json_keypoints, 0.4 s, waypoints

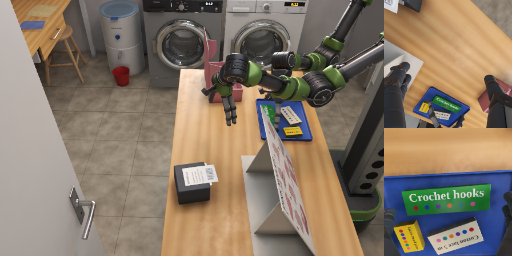R 495 183 33, 11 0 -99, 4 -100 0, 126, tips 0 -95 132, 12 94 134, -12 96 133. L 725 338 185, 0 0 -100, 50 -87 0, 126, tips 0 75 146, 12 -74 147, -12 -74 147. Base. Camera 794 1318 1025, 3 -72 -69, -100 -4 0
{"right": {"points": [481.7, 182.5, 152.1, 492.5, 255.9, 32.8, 498.4, 110.0, 33.0], "thumb": [0.0, -95.2, 132.0], "index": [11.5, 94.0, 133.5], "middle": [-11.5, 95.9, 133.1]}, "left": {"points": [726.0, 338.1, 305.2, 761.8, 274.2, 185.3, 689.1, 401.0, 185.1], "thumb": [0.0, 74.9, 145.6], "index": [11.5, -73.7, 146.8], "middle": [-11.5, -73.5, 146.6]}, "base": [0.0, 0.0, 0.000]}

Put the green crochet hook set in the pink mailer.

{"right": {"points": [480.8, 182.1, 133.4, 491.9, 255.8, 14.3, 497.7, 109.8, 14.1], "thumb": [0.0, -96.0, 131.3], "index": [11.5, 95.1, 132.6], "middle": [-11.5, 95.3, 132.6]}, "left": {"points": [726.0, 338.3, 305.1, 761.7, 274.4, 185.2, 689.1, 401.1, 185.0], "thumb": [0.0, 74.1, 145.7], "index": [11.5, -74.4, 147.0], "middle": [-11.5, -73.6, 146.9]}}
